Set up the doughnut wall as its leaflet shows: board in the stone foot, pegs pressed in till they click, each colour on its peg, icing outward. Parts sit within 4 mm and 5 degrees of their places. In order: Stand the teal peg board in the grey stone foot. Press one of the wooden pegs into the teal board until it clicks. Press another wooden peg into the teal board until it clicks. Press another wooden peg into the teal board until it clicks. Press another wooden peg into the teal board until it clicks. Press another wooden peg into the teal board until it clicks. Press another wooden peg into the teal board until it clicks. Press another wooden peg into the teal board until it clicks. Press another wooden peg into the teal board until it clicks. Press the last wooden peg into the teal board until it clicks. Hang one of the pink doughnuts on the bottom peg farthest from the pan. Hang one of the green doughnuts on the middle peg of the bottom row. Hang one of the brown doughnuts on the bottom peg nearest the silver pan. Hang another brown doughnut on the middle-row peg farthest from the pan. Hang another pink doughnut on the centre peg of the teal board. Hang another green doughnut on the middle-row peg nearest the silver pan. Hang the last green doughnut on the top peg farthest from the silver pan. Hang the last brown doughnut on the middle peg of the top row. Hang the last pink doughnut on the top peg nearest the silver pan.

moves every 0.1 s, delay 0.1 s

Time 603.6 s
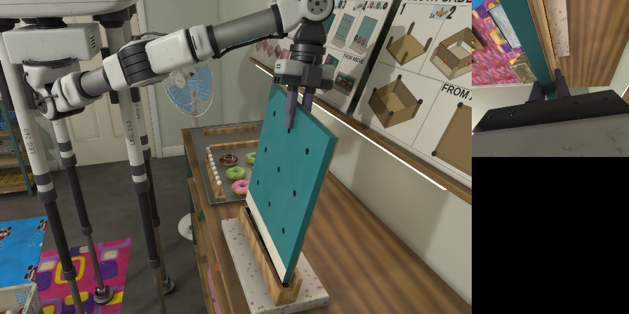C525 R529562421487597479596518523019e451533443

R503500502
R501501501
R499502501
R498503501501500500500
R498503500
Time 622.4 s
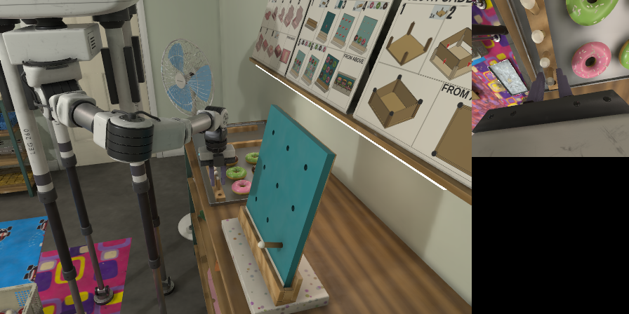C525 R483644503500600500598500521024e443568424

hold
hold
R500498500
R500492500
R500483499
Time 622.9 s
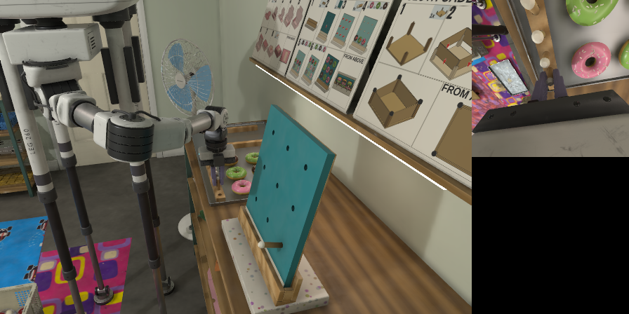C525 R483643503500600500598500521013e443568424

R501473496501501499500
R502465489503503497500
R504461477506505494500
R507462464509508490500e454493462
R508467454512511486500
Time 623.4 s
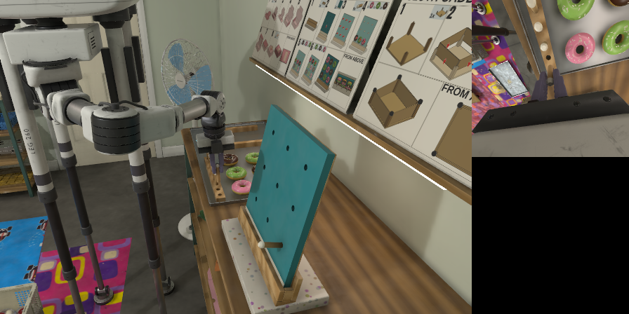C525 R484628498505600504598494516013e436561417

R510472448515512484500
R511476445516513483500
R512478443515513483500
R512480442515513483500
R513481441515513483500e435536495
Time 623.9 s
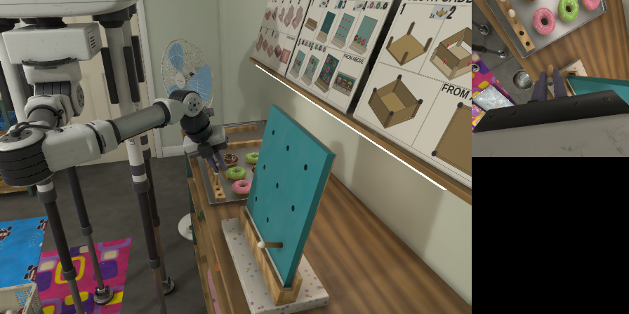C525 R489612466541588526591462486013e389571397

R514482441515513483500e443540502
R514483441515513483500e453540508
R515483439515513483500
R516484439514513483500
R518486439514513483500
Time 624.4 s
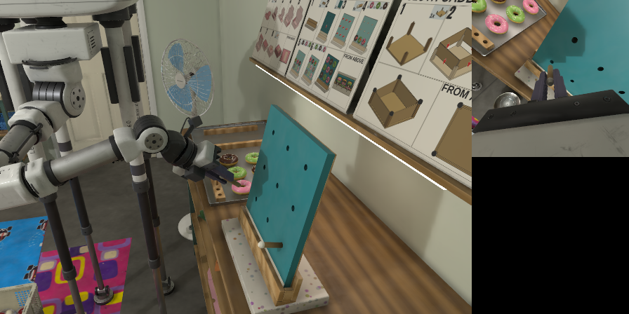C525 R495602433572561533568444453013e365592402

R521487440515513483500
R525489441515513483500
R529493449513512486500
R533497463509509490500
R531500477506506493500
